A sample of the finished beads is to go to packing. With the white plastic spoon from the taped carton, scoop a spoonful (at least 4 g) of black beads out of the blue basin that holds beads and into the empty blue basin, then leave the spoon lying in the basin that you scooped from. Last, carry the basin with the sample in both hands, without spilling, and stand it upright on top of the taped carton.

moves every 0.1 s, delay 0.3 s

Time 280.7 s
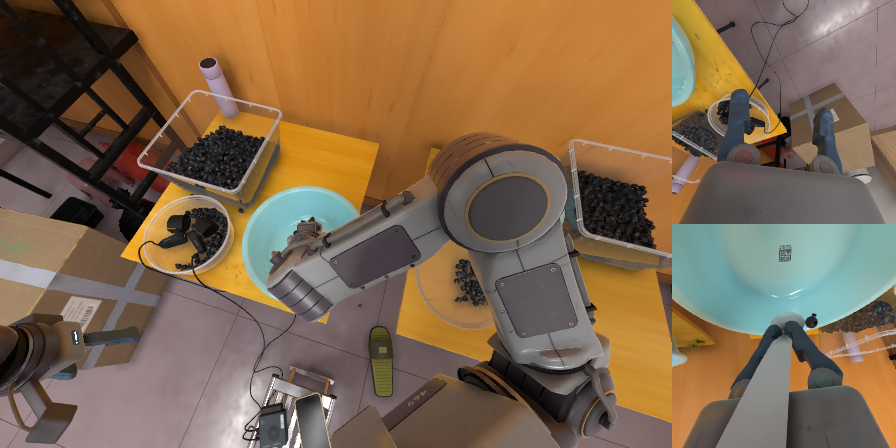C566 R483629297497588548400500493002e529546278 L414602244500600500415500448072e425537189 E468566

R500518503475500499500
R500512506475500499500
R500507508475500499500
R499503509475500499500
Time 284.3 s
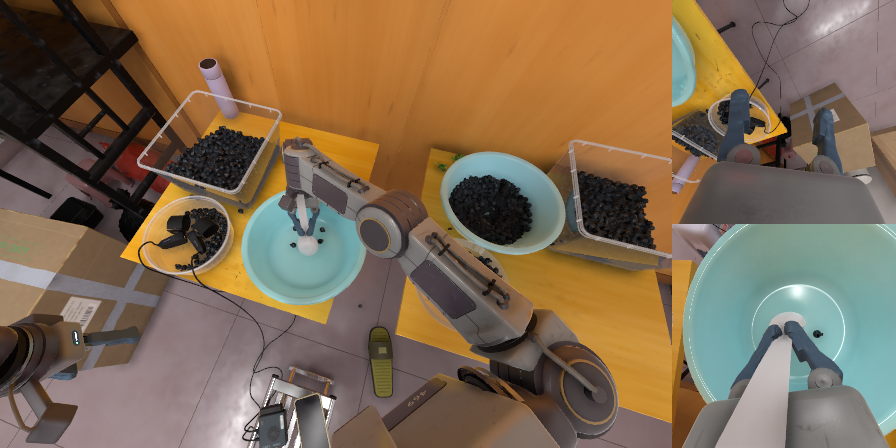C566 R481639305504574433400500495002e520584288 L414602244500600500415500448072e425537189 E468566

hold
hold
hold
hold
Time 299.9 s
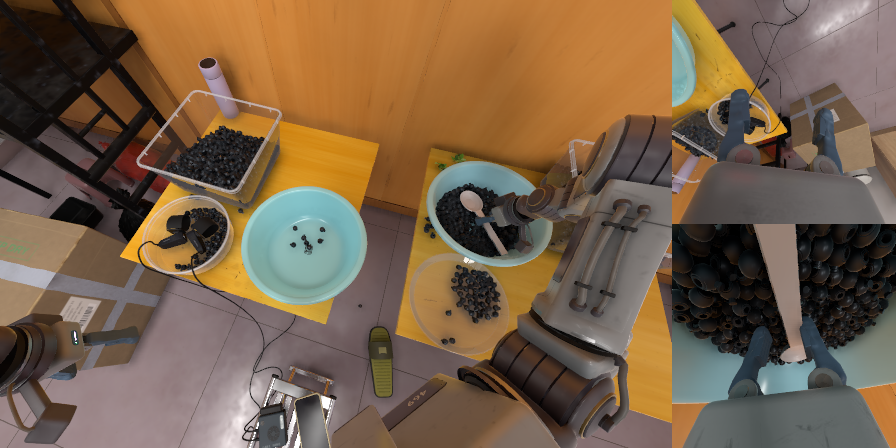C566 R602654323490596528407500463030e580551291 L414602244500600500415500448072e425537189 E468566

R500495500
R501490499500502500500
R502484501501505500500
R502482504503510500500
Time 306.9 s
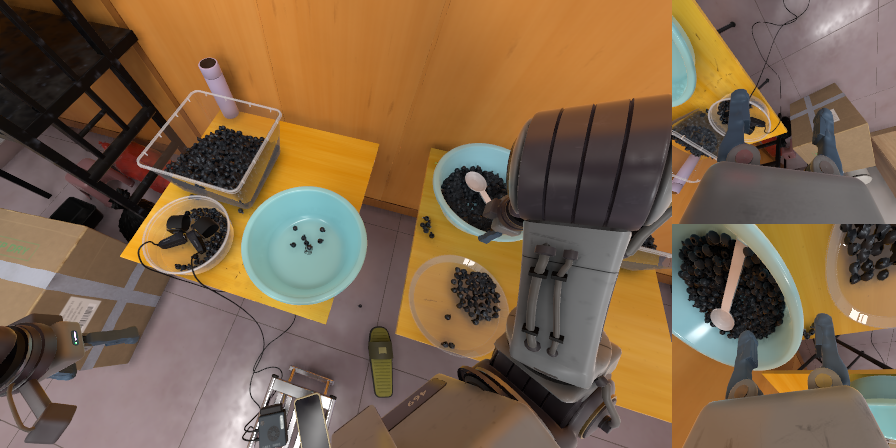C566 R589633309510597522459525412064e545537278 L414602244500600500415500448072e425537189 E468566

R500517497
R499523496
R499526497
R500527498
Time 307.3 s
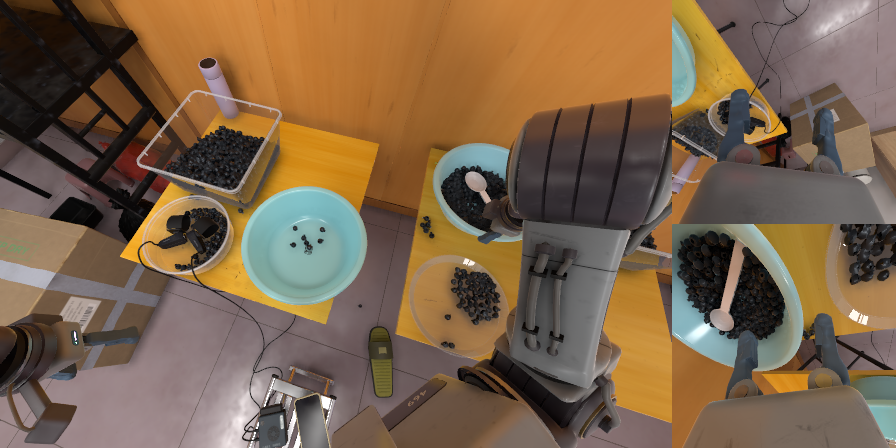C566 R589634309511597522459525412064e546538280 L414602244500600500415500448072e425537189 E468566

R501525501
R502522502
R501516503
R501511502
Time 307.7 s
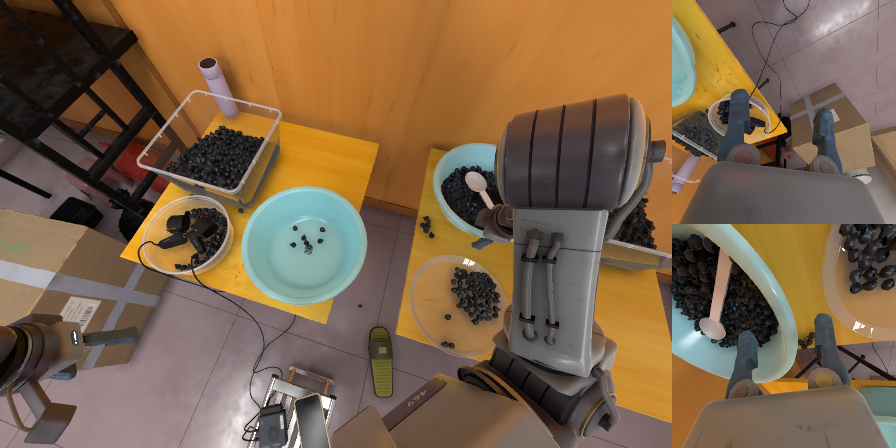C566 R589643308511597522460525412064e548543286 L414602244500600500415500448072e425537189 E468566

R500506502
hold
hold
R500500500500500500460
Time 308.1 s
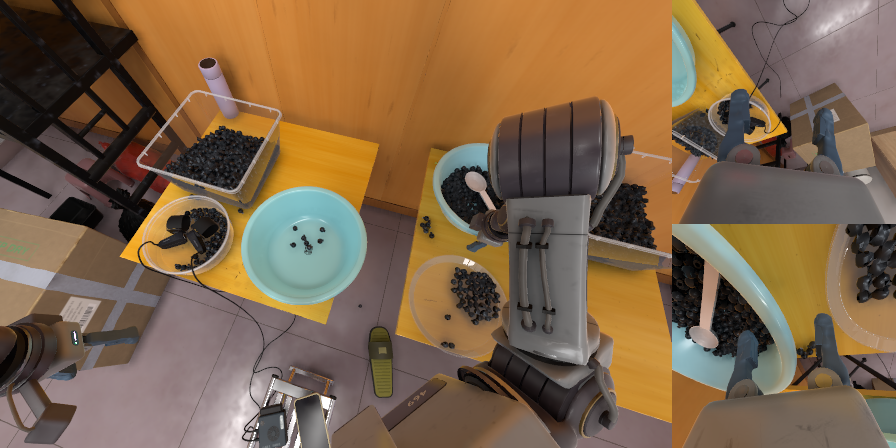C566 R589648309511597522459525412064e549547289 L414602244500600500415500448072e425537189 E468566

R500500500500500500460
R500500500500500500460
hold
hold
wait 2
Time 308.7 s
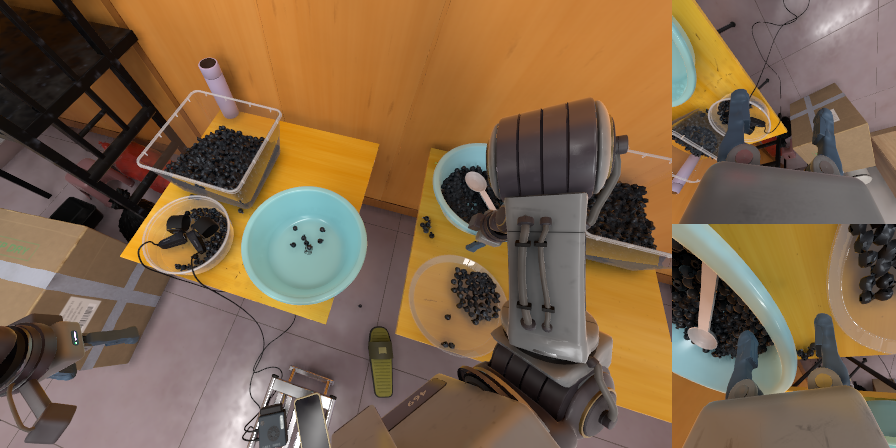C566 R589649309511597522459525412064e549547289 L414602244500600500415500448072e425537189 E468566

hold
R500500500500500500460
R500500500500500500460
R500500500500500500460
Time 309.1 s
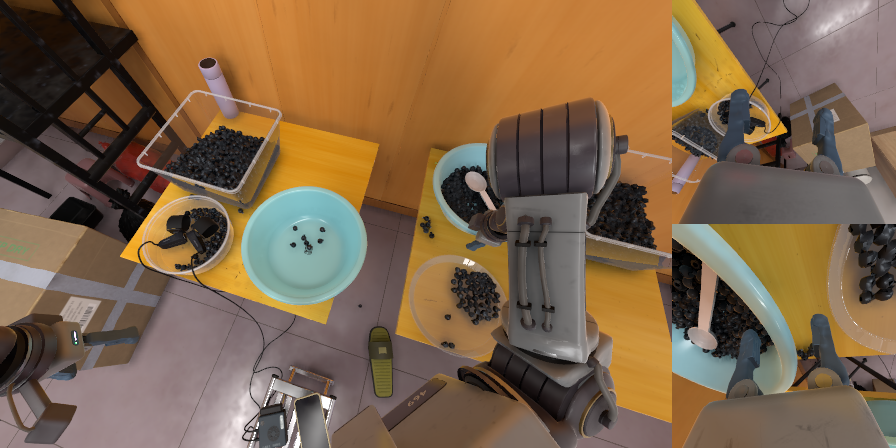C566 R589649309511597522459525412049e549547289 L414602244500600500415500448072e425537189 E468566

hold
hold
R500500499
hold
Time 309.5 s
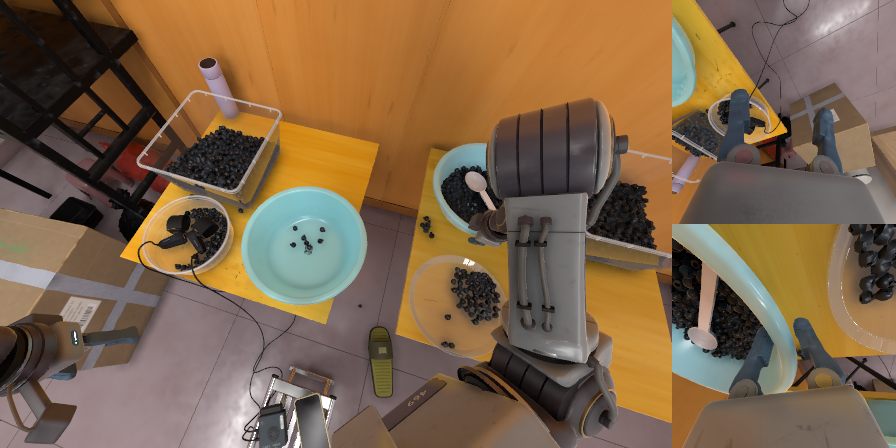C566 R589648310511597523460525412015e549547289 L414602244500600500415500448072e425537189 E468566

hold
hold
R500500499
R500500500
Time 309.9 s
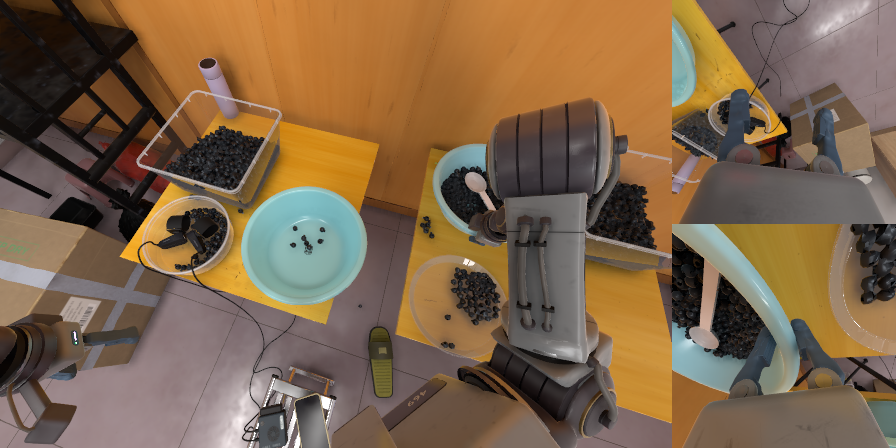C566 R589648310512596524460527412014e549547289 L414602244500600500415500448072e425537189 E468566

R501500502
R502500504
R503500506
R503501507
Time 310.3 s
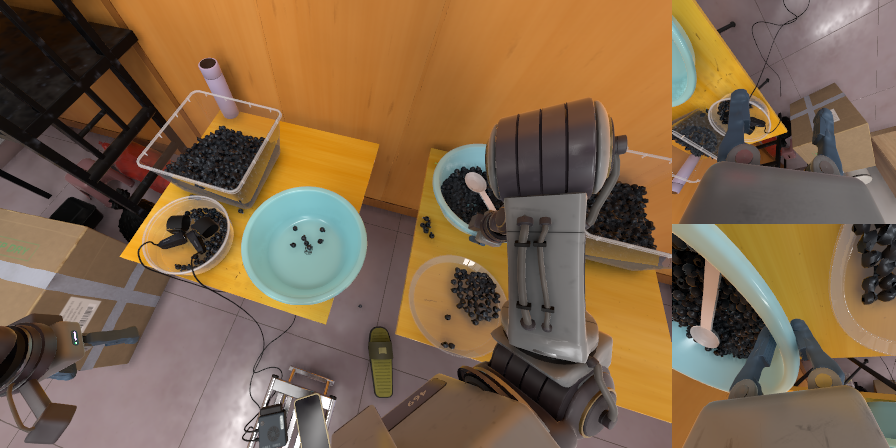C566 R589648310512596524460527412014e549547289 L414602244500600500415500448072e425537189 E468566

R503501507
R502501506
R501500505
hold
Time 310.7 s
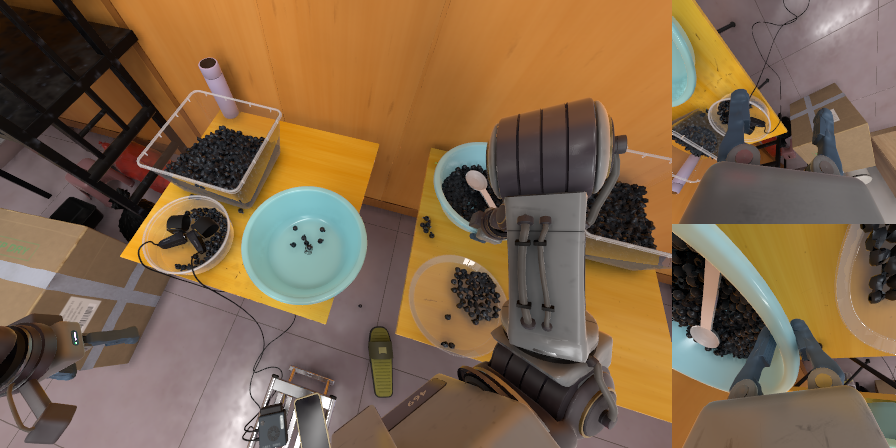C566 R590648312512596524460527412014e549547290 L414602244500600500415500448072e425537189 E468566

R500500502
hold
hold
hold
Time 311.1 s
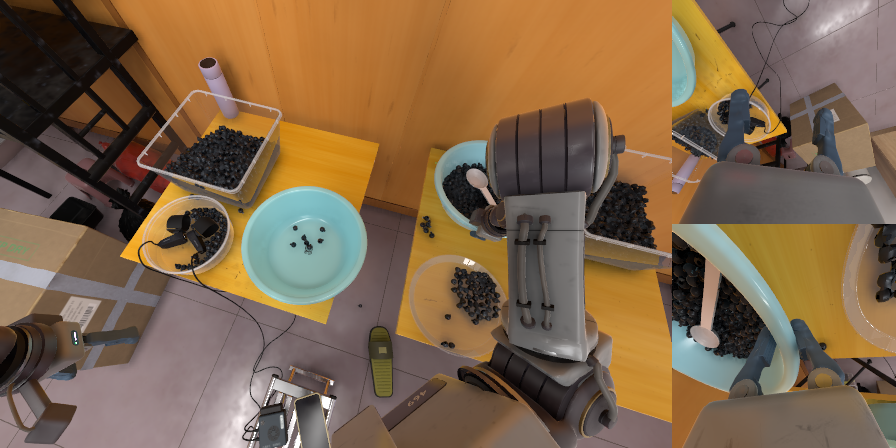C566 R591648313512596524460527413014e549548290 L414602244500600500415500448072e425537189 E468566

hold
hold
hold
hold
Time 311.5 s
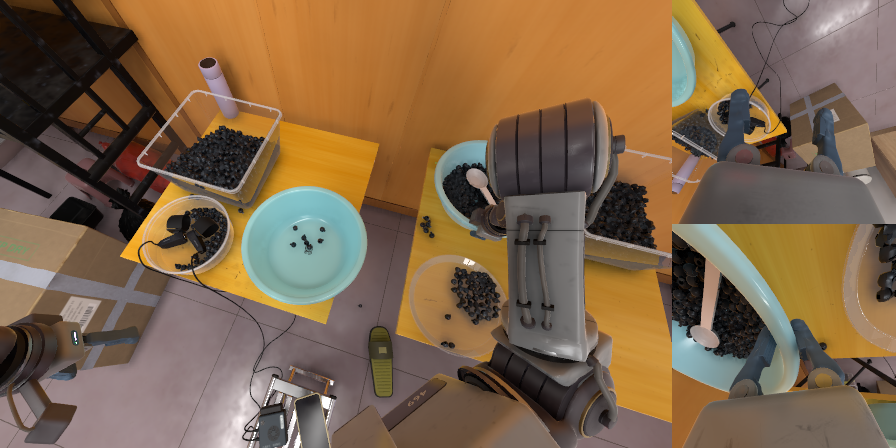C566 R591648313512596524460527413014e549548290 L414602244500600500415500448072e425537189 E468566

hold
hold
hold
hold
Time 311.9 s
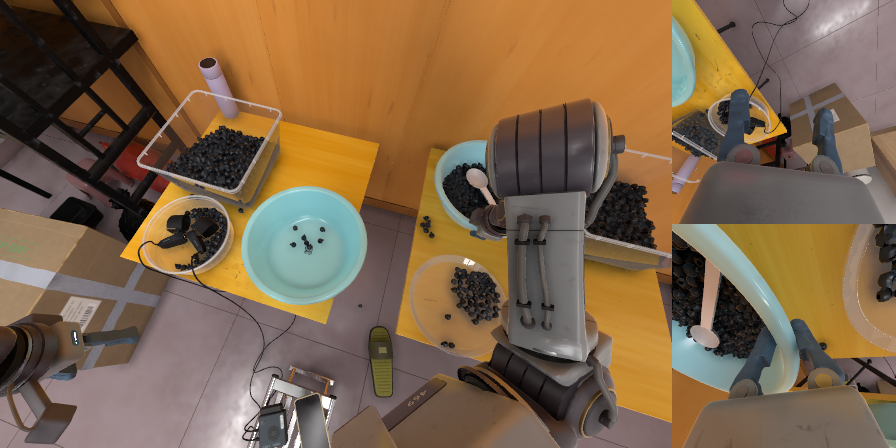C566 R591648313512596524460527413014e549548290 L414602244500600500415500448072e425537189 E468566

hold
hold
hold
hold
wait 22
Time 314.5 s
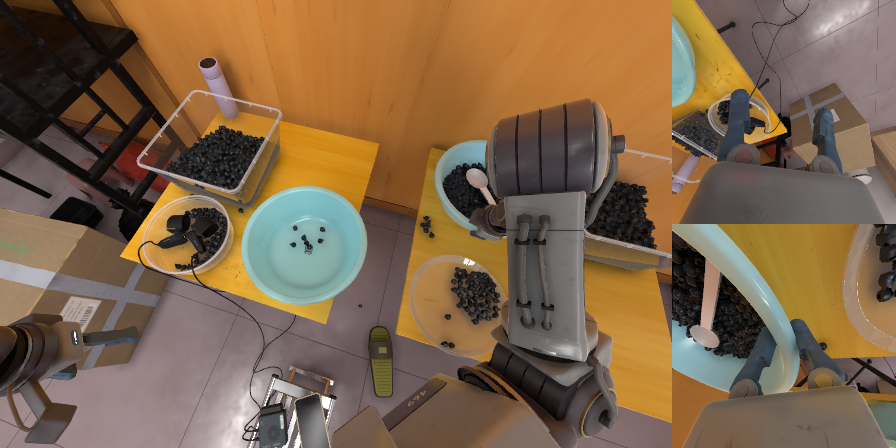C566 R591648313512596524460527413014e549548290 L414602244500600500415500448072e425537189 E468566

hold
hold
hold
hold
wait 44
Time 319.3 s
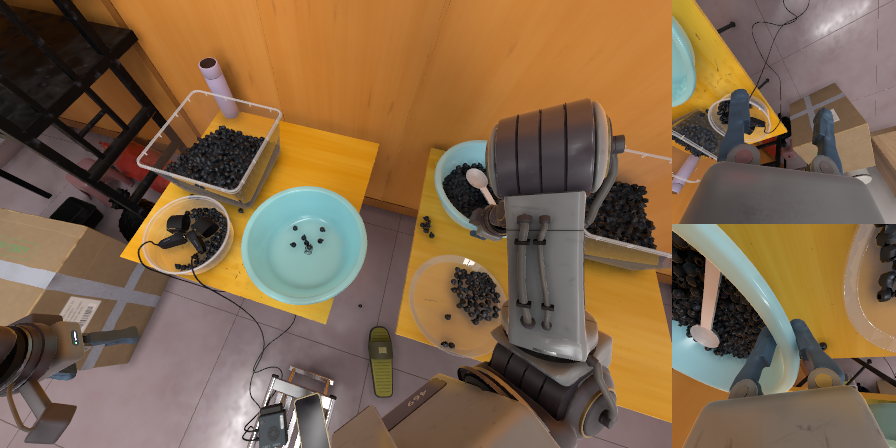C566 R591648313512596524460527413014e549548290 L414602244500600500415500448072e425537189 E468566

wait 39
R501501501
R501501502
R502501503
R503500504
R503500504
R503501504
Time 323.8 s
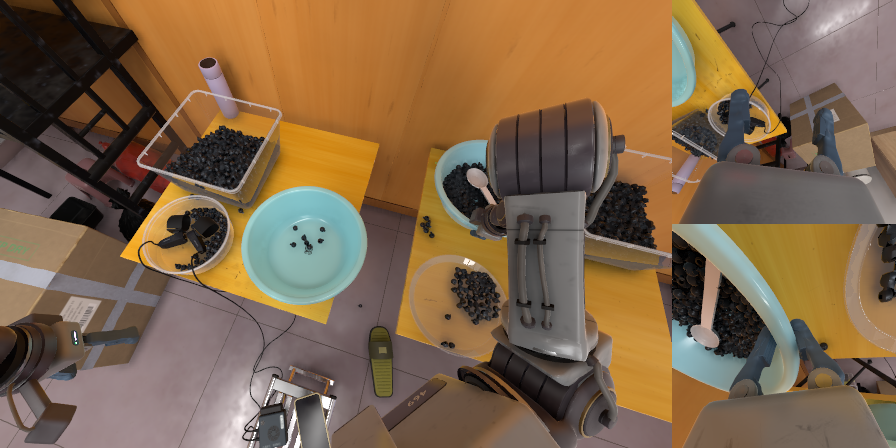C566 R591648314512596524460527413014e550548290 L414602244500600500415500448072e425537189 E468566

R503501504
R503501504
R503501504
hold
